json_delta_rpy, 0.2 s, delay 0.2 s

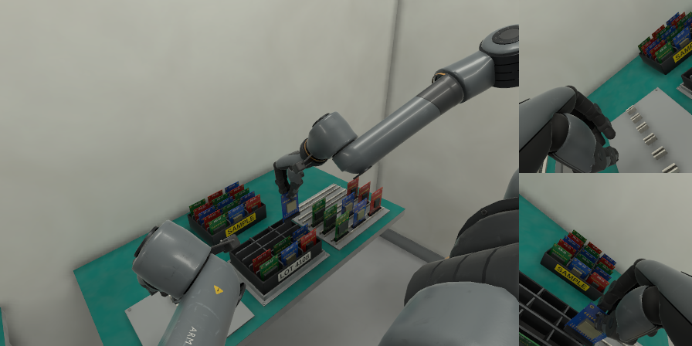R 589 92 177, 4 2 -100, 97 25 5, 0, tips 16 40 123, 24 53 125, 6 53 125, -13 42 57. L 435 417 177, 7 2 -100, -97 -24 -8, 10, tips 16 -34 123, 25 -60 124, 6 -60 124, -13 -40 67. Camera 1 404 643, 79 -32 -52, -42 -90 -9

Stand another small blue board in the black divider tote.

{"right": {"position": {"x": -13.6, "y": 44.5, "z": -4.1}, "rotation": {"roll": -0.1, "pitch": 0.1, "yaw": 0.2}}, "left": {"grip": 0.09}}
